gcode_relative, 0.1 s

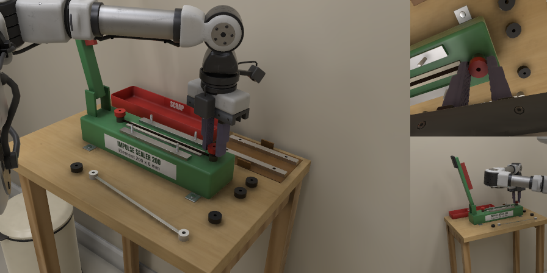R 688 -73 92, -1 0 -100, -30 -95 0, 23. Base. Camera 76 -327 487, 79 36 -49, 43 -90 5

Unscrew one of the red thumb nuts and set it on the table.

G91 G1 X-0.7 Y0.0 Z0.2 A0.0 B-0.1 C0.9 S0.0
